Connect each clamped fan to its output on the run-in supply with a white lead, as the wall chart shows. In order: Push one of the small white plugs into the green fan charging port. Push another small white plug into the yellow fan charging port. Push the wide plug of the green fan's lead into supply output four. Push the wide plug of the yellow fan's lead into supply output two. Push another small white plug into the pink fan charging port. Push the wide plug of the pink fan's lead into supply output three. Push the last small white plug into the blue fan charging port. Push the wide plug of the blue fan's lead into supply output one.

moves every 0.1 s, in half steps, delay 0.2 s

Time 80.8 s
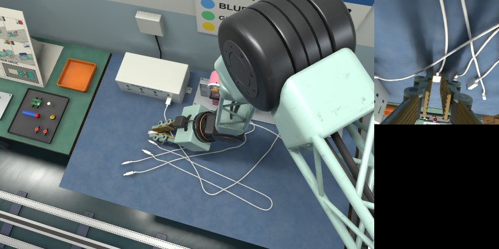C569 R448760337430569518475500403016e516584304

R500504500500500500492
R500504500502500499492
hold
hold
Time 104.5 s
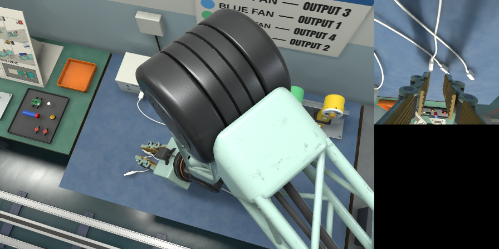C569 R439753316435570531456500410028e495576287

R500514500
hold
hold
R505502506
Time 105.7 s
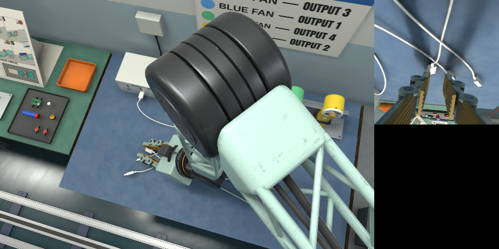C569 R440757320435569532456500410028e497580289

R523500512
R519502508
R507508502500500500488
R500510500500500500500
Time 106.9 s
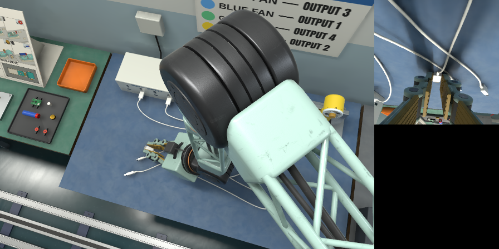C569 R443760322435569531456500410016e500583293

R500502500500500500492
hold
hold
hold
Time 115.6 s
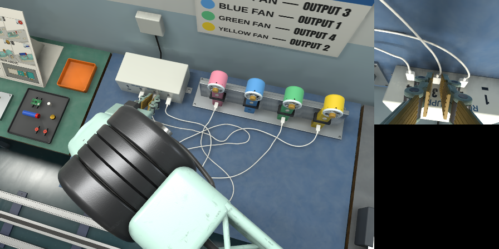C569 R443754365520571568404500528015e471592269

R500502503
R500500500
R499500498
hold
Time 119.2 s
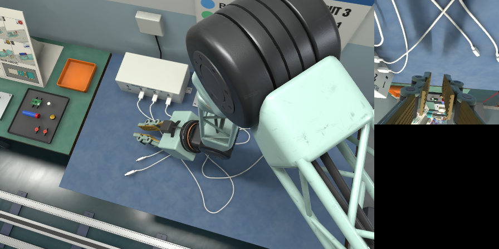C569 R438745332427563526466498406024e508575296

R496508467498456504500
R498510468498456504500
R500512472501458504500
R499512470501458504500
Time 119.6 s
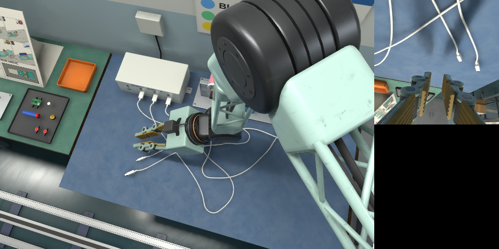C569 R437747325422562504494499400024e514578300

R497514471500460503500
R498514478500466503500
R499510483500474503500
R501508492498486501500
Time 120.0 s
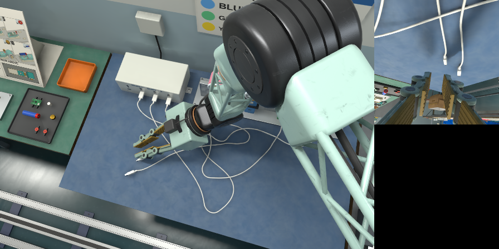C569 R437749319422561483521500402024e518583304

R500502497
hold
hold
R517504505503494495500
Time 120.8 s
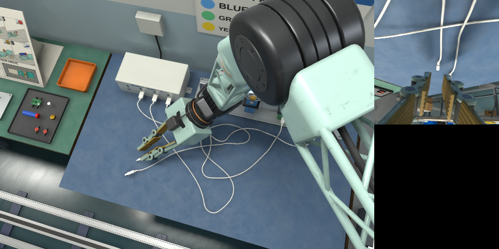C569 R442751318428564473536500407024e520586306

R528528509502490490500
R511536501
R503534497
R500522482502500499500
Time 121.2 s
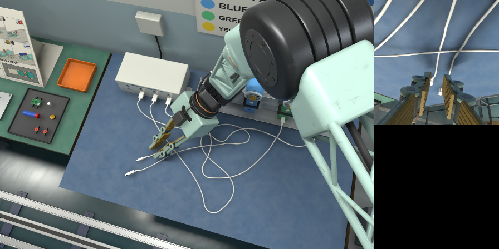C569 R450756321436570468545499411024e523587308

R503510462
R502500449
R500500446502502499500
R501488460501506502500
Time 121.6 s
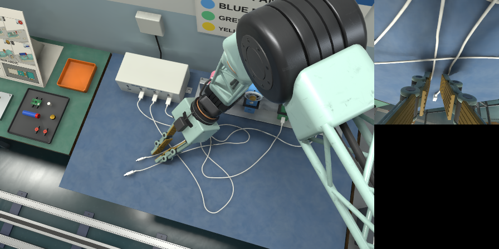C569 R451760316437570468545500411024e522590308

R500474474498512504500
R491464492496522508500
R480462504494528512500
R462470513496532514500
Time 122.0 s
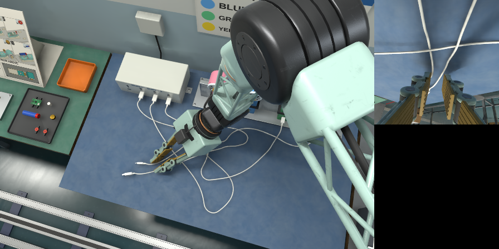C569 R450756309433569473538501408024e520584306

R450482520494532512500
R451492519496526511500
R466496515498520510500
R482496509
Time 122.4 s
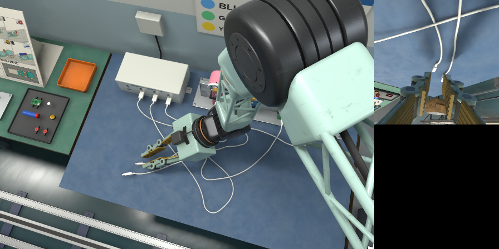C569 R442751312424563487517500401024e518581304

hold
R498500501501502502500
hold
hold
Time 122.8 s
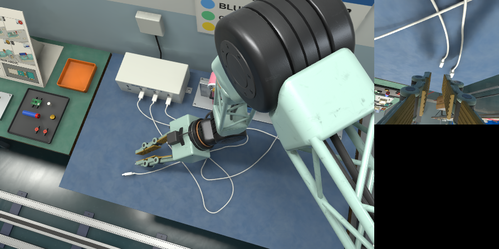C569 R439750313421561491510500401024e515583303

R491508482500506500500
R484518467500510500500
R483524463500512500500
R489526473500510500500
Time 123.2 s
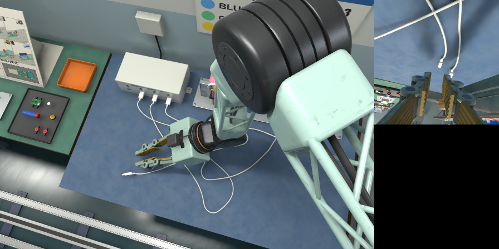C569 R438751311420560494508500400024e514583302

R495524484500506500500
R497524493
R500514500
hold
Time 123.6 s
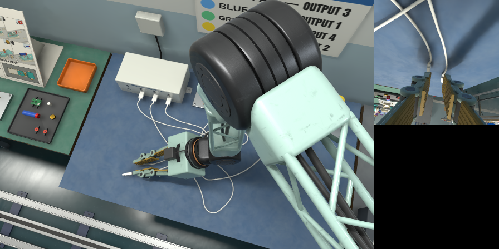C569 R435757306420560499502500400024e508587299

hold
hold
R498502504
R499502508
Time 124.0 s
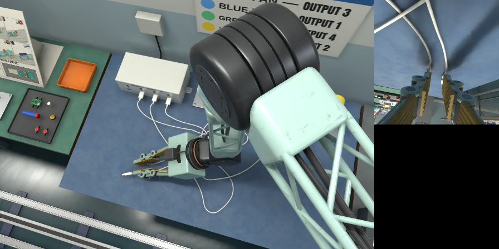C569 R435757306420560499502500400024e508589300

R500502513
R500502513
R500506513
R500508513
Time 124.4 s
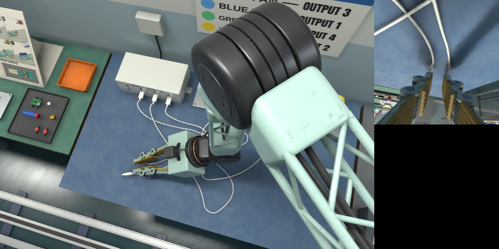C569 R435757308420560499502500400023e508589300

R500510513
R502512512
R507506515
R512500518
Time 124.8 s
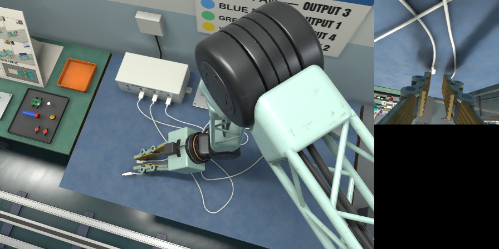C569 R435758310420560498502500400024e509589301

R510504515
R502508506500500500488
hold
R498504501
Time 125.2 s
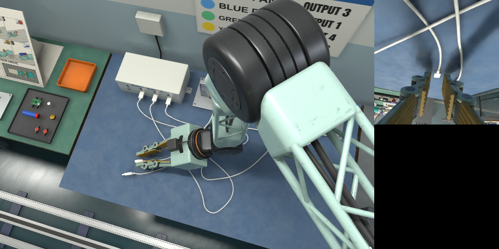C569 R437759313420560498502500400024e511591302

R500502500
R500504500
R500506500
hold
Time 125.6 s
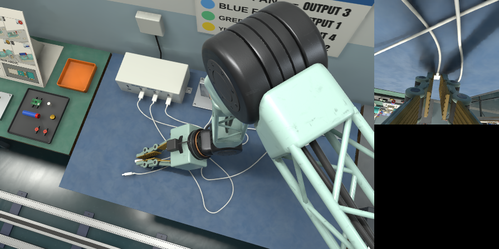C569 R437760313420560498502500400012e511592303

hold
R500502500500500500494
R500502500500500500494
R500502500500500500494
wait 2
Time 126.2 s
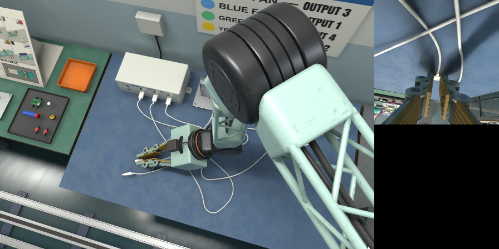C569 R437760313420560498502500400012e511592303

hold
R500480500500512500500
R501458502500522500500
R510442502502532499500
R521444504500536497500
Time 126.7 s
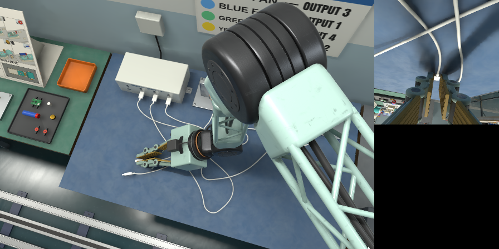C569 R437759313420560500499500400011e511591302

R539456510499538498500
R555466514500540500500
R566478518501540502500
R572482516503540500500
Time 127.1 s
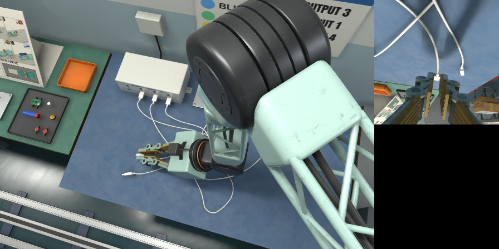C569 R441748314423561519475499403011e507579297

R575484519502540499500
R576486518502540499500
R576490518502542499500
R576492518502542499500
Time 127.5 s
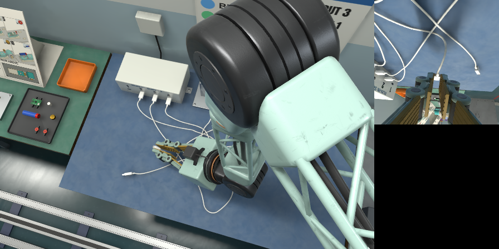C569 R456744318430560539450499413011e508575296

R576494518503542497500
R576496518502542496500
R576500518502544496500
R576502518502544496500
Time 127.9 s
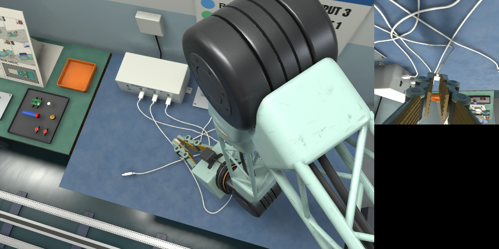C569 R472742321443561555429498429011e507575295

R578506517503544497500
R578508517503544497500
R576512518502544496500
R576514518502544496500
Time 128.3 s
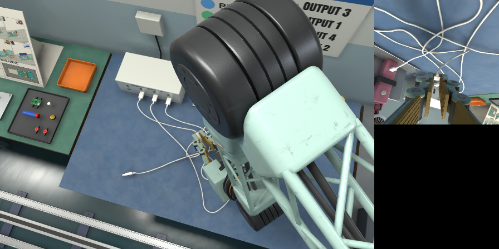C569 R488742325461561568413498452011e503576293

R578514517502544496500
R578516517502544496500
R576516518499544496500
R572518522499542496500
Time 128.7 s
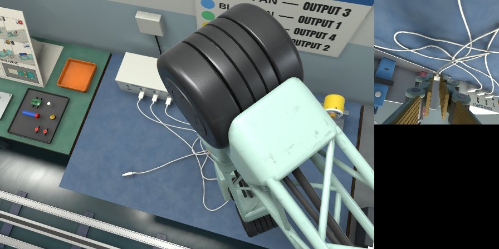C569 R504744329481561577403498478011e499580292

R564518531499542496500
R551518538500542497500
R533518540500536497500
R519514536500528497500
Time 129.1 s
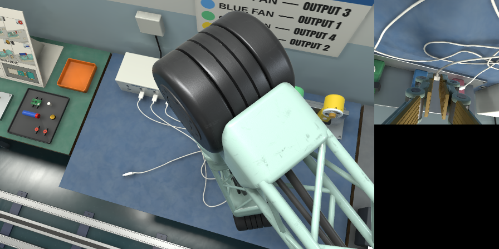C569 R519748333503562579400499505011e498582291

R508506522499516498500
hold
R500498500
R500500500500500500500
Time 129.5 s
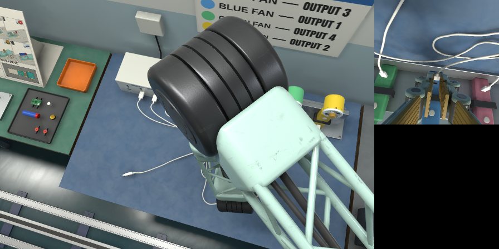C569 R524751340519561577403500525011e497583290

hold
R501500502
R502502512
R505502522
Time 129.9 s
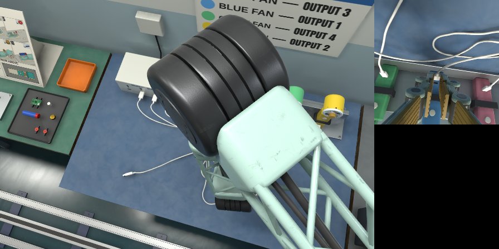C569 R524751340519562576403500525011e497582290

R503502523500502500500
R504500517
R502498512
R503500510
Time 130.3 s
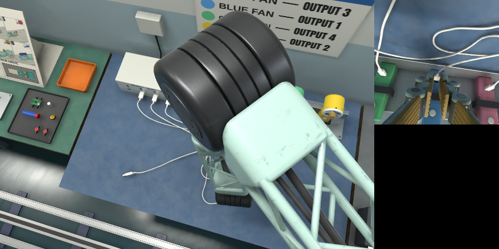C569 R525751344520562576403500526011e499582292

R502500509
R503500510
R503500513
R503500513
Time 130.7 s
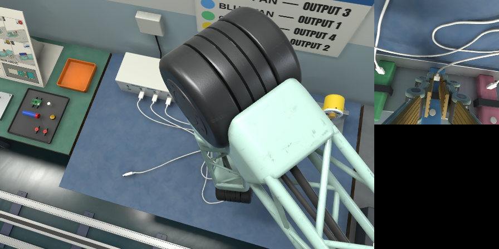C569 R525751346520562576403500526011e500582293

hold
hold
hold
hold
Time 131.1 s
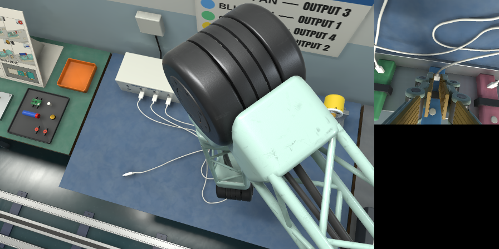C569 R525751347520562576403500526011e501581293

R503502510
R504502512502500499500
R504502512
R503500513
hold
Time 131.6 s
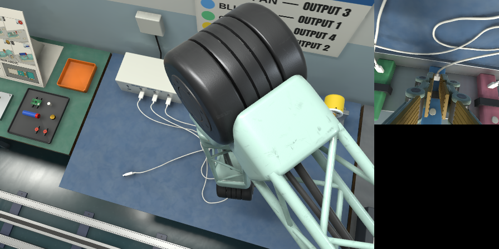C569 R525751347520562576403500525011e501581293

R503502510
R502502506
R501502502
R500502500
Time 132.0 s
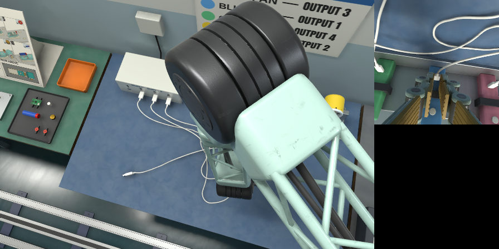C569 R525751347520563575403500525011e502581293

R500502497
hold
hold
R502500499
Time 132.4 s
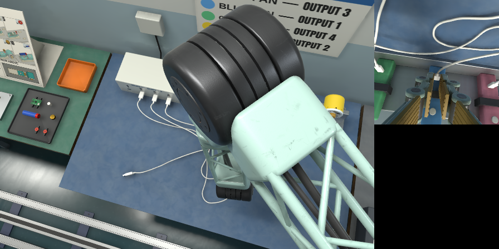C569 R525751347520561576403500526011e501582293

R502500499500500500515
R502500499500500500511
hold
hold
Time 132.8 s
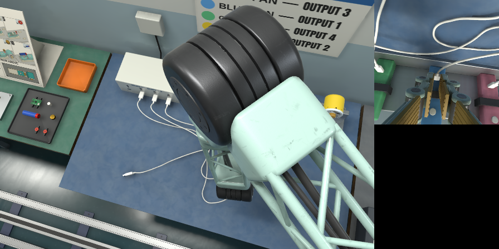C569 R525751347520561577403500525013e501582293

R499498498
R496486488499490498500
R491472476499478498505
R485462466497468500500
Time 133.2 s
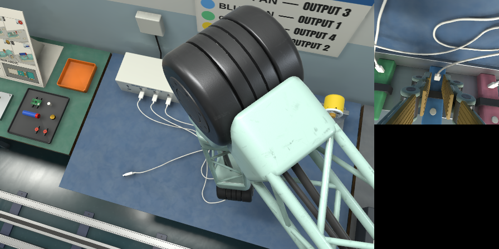C569 R525751347520561577403500525023e501582293

R475464463497464500500
R461474465499462498500
R449486469500460500500
R439498472498460501500
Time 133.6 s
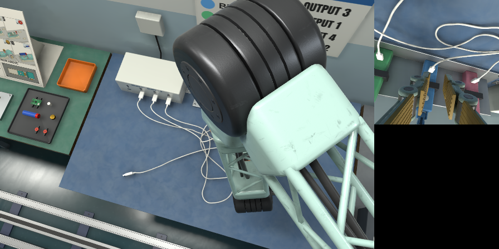C569 R521743340504562578400502503028e504576294

R434502476498460501500
R432504473497458500500
R433506475497458500500
R433504475497458503500
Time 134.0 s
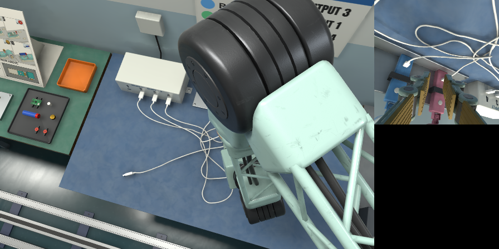C569 R508743334484563576403503477028e506575294

R430504474497456503500
R431504476496456501500
R431504476496456501500
R432502473496458501500
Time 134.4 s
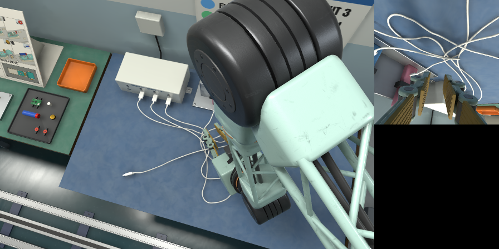C569 R494743329465564568413505451028e508575296

R433504475496458501500
R433502475496456501500
R433502475496456501500
R435502473494456502500
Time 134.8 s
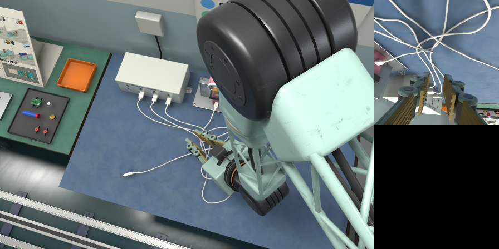C569 R480744324449566556429505429028e511573297

R432502473496458501500
R433504475496458501500
R432502473496458501500
R435502473494458499500
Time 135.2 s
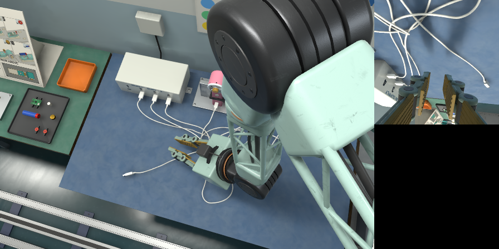C569 R466744319437567539452505413028e513571297

R435504473494458499500
R433504472494456499500
R433504475494458499500
R435502473497458500500
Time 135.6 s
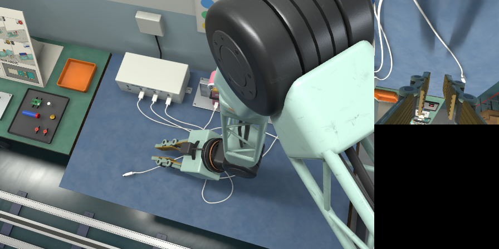C569 R452745313429568518478503403028e513569297

R435506473497460500500
R439514475497460500500
R441520475496460498500
R451520478497466500500
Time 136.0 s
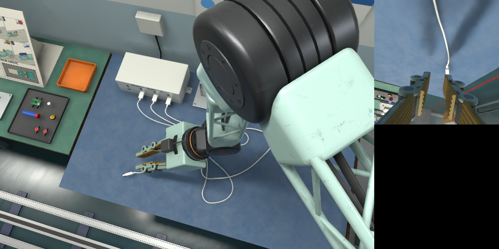C569 R438746308428569497506502400028e510570295

R466518484497476500500
R484512490498486501500
hold
hold
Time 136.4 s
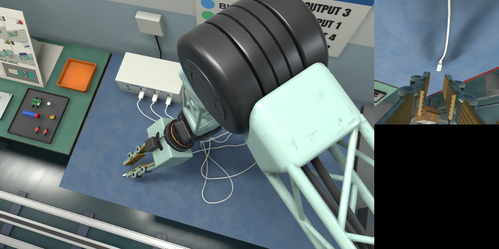C569 R429750304431570480528500404028e505577295

R500500500
hold
hold
hold
